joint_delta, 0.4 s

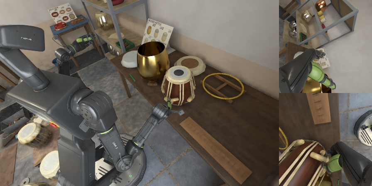R joints -19 11 35 126 39 -75 149, 381 -403 128, 97 13 -18, -17 -12 -98, 6, tips 15 33 124, 15 63 125, 7 45 63, -10 43 56, -22 42 51. L joints 29 28 -8 140 18 -71 126, 491 160 490, 65 -75 11, -76 -63 17, 96, tips 15 12 123, 21 -106 124, 4 -106 125, -13 -107 122, -28 -104 102. Torso joints 422. Base. Camera -114 -544 821, 54 40 -74, 41 -89 -17

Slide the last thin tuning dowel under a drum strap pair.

R535506504468472500522494t502522492i504479492r500500500l501500500 B500500500
